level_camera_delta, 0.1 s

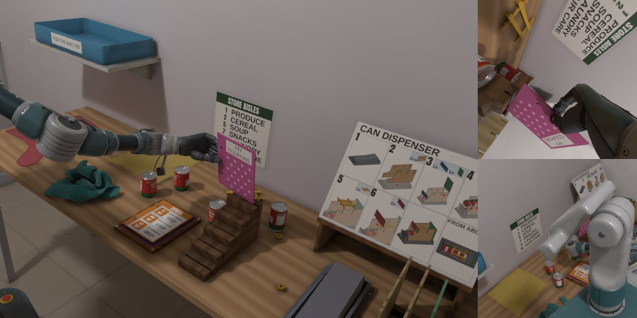R 1 618 1139, 81 2 -59, 59 1 81, 0, tips 17 39 124, 21 52 126, 7 50 125, -13 48 121, -27 48 109. Base. Camera 861, 5 47 88, 100 -10 0

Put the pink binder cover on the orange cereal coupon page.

R463492525496499509500t504538477i497476488m498491494r502495498l500500500 B500500500
